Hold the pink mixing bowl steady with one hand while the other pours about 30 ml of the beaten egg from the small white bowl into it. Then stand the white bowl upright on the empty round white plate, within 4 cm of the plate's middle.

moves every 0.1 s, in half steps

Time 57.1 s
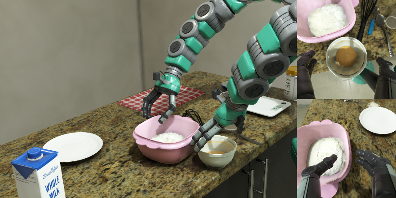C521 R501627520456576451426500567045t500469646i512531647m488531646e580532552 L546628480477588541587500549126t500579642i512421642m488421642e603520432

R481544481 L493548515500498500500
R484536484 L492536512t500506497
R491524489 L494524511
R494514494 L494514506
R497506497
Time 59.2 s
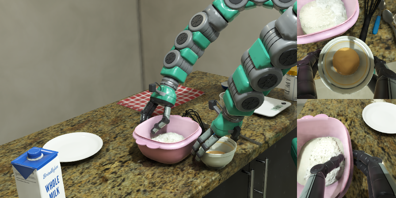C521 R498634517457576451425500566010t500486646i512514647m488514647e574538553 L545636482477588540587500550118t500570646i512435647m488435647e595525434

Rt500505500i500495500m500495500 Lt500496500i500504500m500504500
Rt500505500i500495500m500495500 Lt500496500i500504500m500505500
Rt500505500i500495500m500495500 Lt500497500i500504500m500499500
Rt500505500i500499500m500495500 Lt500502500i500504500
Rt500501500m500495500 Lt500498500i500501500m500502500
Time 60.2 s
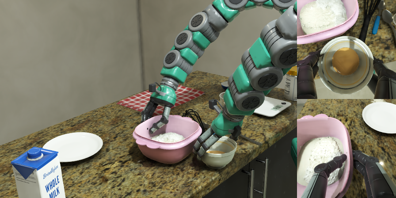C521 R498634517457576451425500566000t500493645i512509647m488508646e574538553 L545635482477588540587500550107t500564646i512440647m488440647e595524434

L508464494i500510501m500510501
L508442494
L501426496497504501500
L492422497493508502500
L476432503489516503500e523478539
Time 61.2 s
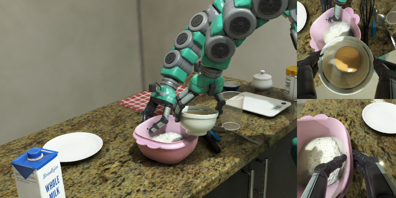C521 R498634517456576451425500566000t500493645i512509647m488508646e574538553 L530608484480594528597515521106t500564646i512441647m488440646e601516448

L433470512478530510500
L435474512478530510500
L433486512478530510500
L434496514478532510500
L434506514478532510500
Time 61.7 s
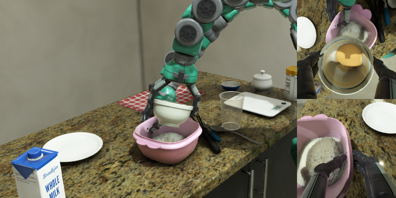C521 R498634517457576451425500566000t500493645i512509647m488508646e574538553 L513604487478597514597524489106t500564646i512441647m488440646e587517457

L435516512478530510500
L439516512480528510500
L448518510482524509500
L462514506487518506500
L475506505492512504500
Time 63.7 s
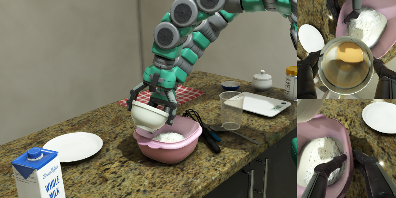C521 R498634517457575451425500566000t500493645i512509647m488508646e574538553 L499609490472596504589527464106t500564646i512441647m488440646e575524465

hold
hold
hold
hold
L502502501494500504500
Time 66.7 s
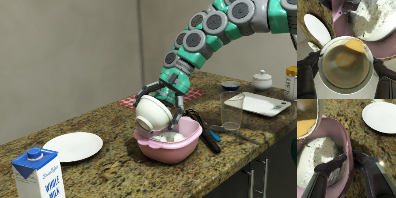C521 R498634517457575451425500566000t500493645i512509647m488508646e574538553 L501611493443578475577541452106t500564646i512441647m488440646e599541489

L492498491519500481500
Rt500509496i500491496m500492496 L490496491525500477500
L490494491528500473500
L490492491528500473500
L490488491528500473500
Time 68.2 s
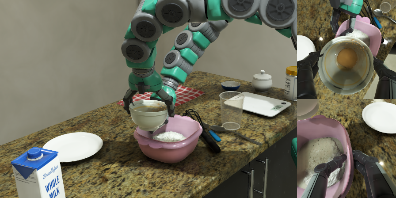C521 R498634517457575451425500566000t500493645i512508647m488508646e574538553 L498606490509591539595504470106t500564646i512441647m488440646e550525441

L498498499516500482500
L500498500509500490500
hold
hold
hold
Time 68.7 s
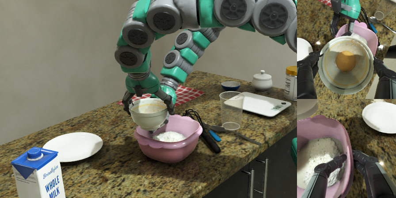C521 R498634517457575451425500566000t500493645i512508647m488508646e574538553 L498606490514588544595500470106t500564646i512441647m488440646e546527437

hold
hold
hold
L500500500
hold
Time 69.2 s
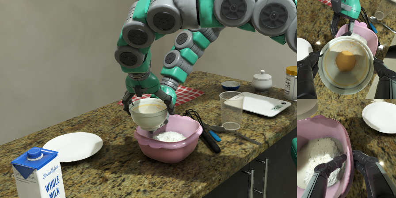C521 R498634517457576451425500566000t500493645i512508647m488508646e574538553 L498606490514589544595500470106t500564646i512441647m488440646e546527437

hold
hold
hold
hold
Rt500507497i500493497m500494498 L492500504500496500500
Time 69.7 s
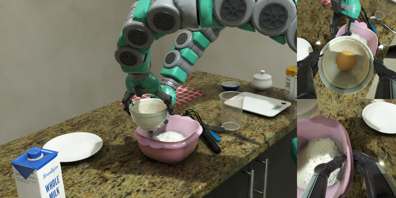C521 R498634517457576451425500566000t500493645i512508647m488508646e574538553 L498606490514589544595500470106t500564646i512441647m488440646e546527437

Rt500502499i500498499m500498499 L481500506500492500500
Rt500499500i500501500m500501500 L467500510500484500500
Rt500499500i500501500m500501500 L454500512500478500500
Rt500498500i500502500m500502500 L439500518500470500500
Rt500498500i500502500m500502500 L430500521500466500500
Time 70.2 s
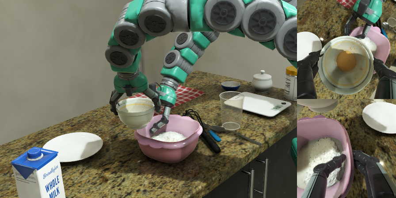C521 R498634517457576451425500566003t500491646i512511647m488510647e574538553 L487606494506589546599500489106t500564646i512441647m488440646e541530439

Rt500493500i500505500m500505500 L425500524502464501500
Rt500488500i500510500m500511500 L427502524502464501500
Rt500484500i500515500m500516500 L427500524499462502500
R500498500t500486500i500514500m500514500 L424502526499462502500
R501488503i500509500 L424512526501462503500
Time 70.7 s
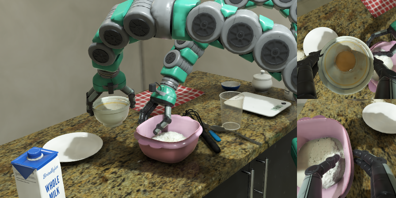C521 R498634517457576451425500566035t500474646i512525647m488526647e574538553 L467607500491589545598499521106t500564646i512441647m488440646e533537445

R503476503 L422520525501464503500
R506454508 L425530524499464502500
R509436511 L425544524500462500500
R517426520 L427544524501462503500
R526424530 L427552524501464503500
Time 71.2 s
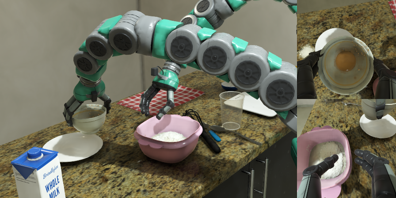C521 R501619520456576451425500566040t500471646i512528647m488528647e580530550 L447616506477589540586499551106t500564646i512441647m488440646e522550452

R536424545 L429548525501466503500
R545424555 L436552523501468503500
R548428560 L448544519501474503500
R546434557 L464540513499482502500
R536448545 L479526508499490502500
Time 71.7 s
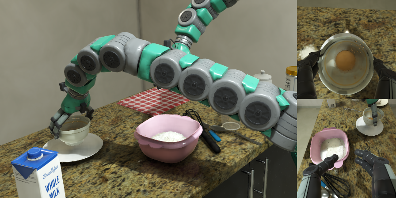C521 R512601534456576451425499567040t500471646i512528647m488528647e596519553 L434627511468589534572500569106t500564646i512441647m488440646e513567460

R524466529 L492518504
R512484514 L498510499
hold
L500502500500498500500
L500500500
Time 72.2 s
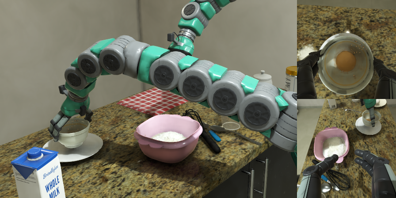C521 R515598537457576451425500566040t500471646i512528647m488528647e600517554 L433629511467588533571500570106t500564646i512441647m488440646e513568460

L500500500500500500500t500490502m500510502
hold
L500500500
hold
hold
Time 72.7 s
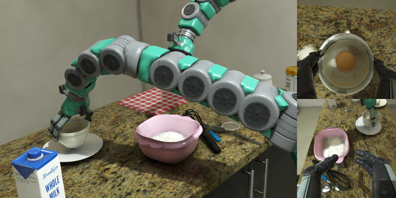C521 R515598536457576451425500566040t500471646i512528647m488528647e600517554 L433629511467588533572500570107t500565645i512441647m488441646e513568461

hold
hold
hold
hold
hold
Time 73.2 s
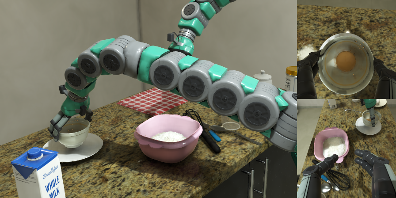C521 R515598536457576451425500566040t500471646i512528647m488528647e600517554 L433629511467588533572500570107t500565645i512441647m488441646e513568461

hold
hold
hold
hold
hold
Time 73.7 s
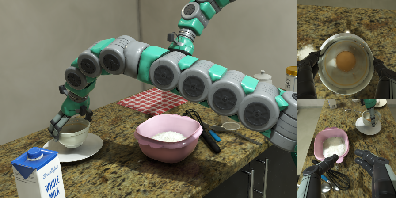C521 R515598536457576451425500566040t500471646i512528647m488528647e600517554 L433629511467588533572500570107t500565645i512441647m488441646e513568461

hold
hold
L500502500
L500506500
L500512500
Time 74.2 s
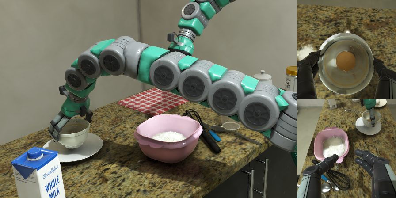C521 R515598536457576451425500566040t500471646i512528647m488528647e600517554 L433630511467588533572500570107t500565645i512441647m488441646e513568461

L500516500
L501518498
L500516500
L500510500
L500506500
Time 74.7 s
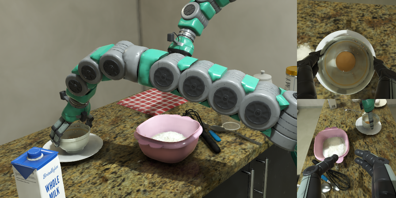C521 R515598536457576451425500566040t500471646i512528647m488528647e600517554 L433634511468589533572500570107t500565645i512441647m488441646e513569461

L500502500
hold
hold
L500500500
hold
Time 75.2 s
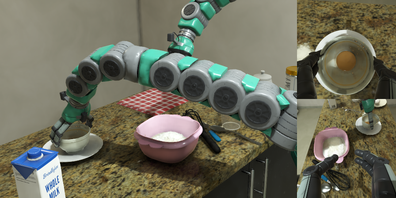C521 R515598536457576451425500566040t500471646i512528647m488528647e600517554 L433634511467588533572500570107t500565645i512441647m488441646e513569461

hold
hold
hold
Lt500494501i500505501m500505501
Lt500499500i500501500m500501500
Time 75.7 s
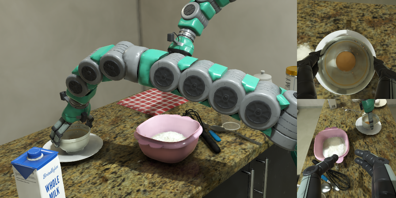C521 R515598536457576451425500566040t500471646i512528647m488528647e600517554 L433634511467588533572500570107t500565645i512441647m488441646e513569461

Lt500501500i500499500m500499500
Lt500501500i500498500m500498500
Lt500501500i500498500m500498500
Lt500502500i500498500m500498500
Lt500506501i500491500m500491500
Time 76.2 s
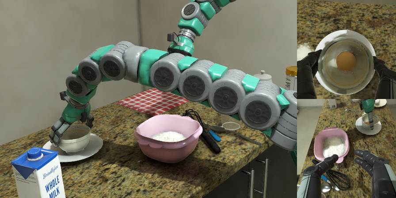C521 R515598536457576451425500566040t500471646i512528647m488528647e600517554 L433634511467588533572500570114t500569645i512437646m488437646e513569461

Lt500511499i500486499m500487500
Lt500514496i500483496m500483496
Lt500511495i500488495m500488495
Lt500506496m500493496
Lt500502498
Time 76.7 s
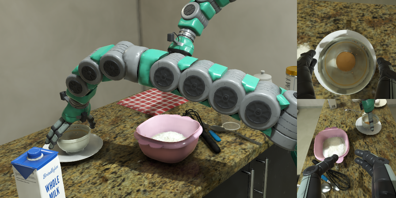C521 R515598536457576451425500566040t500471646i512528647m488528647e600517554 L433634511467588533572500570126t500583641i512419642m488419642e513569461

hold
Li500499500
hold
hold
L501496498t500500501
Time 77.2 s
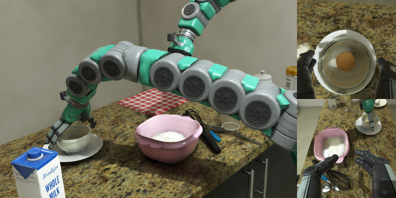C521 R515598536457576451425500566040t500471646i512528647m488528647e600517554 L433634511467589533572500570126t500584640i512418642m488418641e513569461

L503488497
L506474494
L512458489
L515440486
L516426484
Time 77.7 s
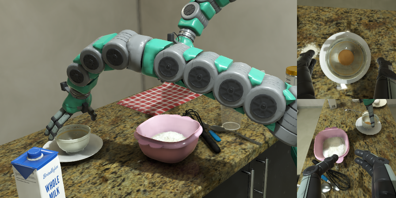C521 R515598536457576451425500566040t500471646i512528647m488528647e600517554 L436624509467588534572500570126t500584641i512418642m488418641e516563459

L518416485
L518408485
L513412487
L510436489
L505464491
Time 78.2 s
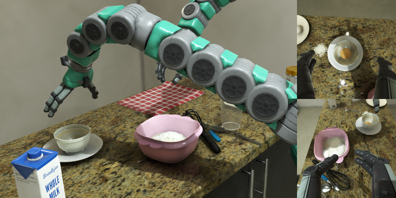C521 R515598536457576451425500566040t500471646i512528647m488528647e600517554 L439604505467588533572500570126t500584641i512418642m488418641e519555456

L501484496
hold
hold
hold
hold
